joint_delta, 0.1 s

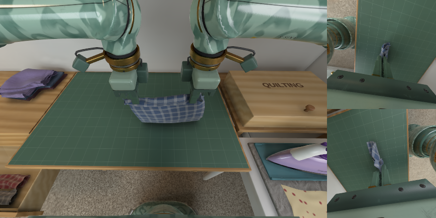R joints 117 30 -89 116 138 -112 33, 426 -86 1022, 7 1 -100, -100 1 -7, 3. L joints 118 29 -90 116 138 -111 32, 424 83 1019, 6 0 -100, 100 -1 6, 3. Torso joints 256. Base. Head 0 52. Camera 177 0 1283, 62 0 -78, 0 -100 0

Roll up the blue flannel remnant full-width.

R544504505529538500527503 L542503506528535500526498 E500500
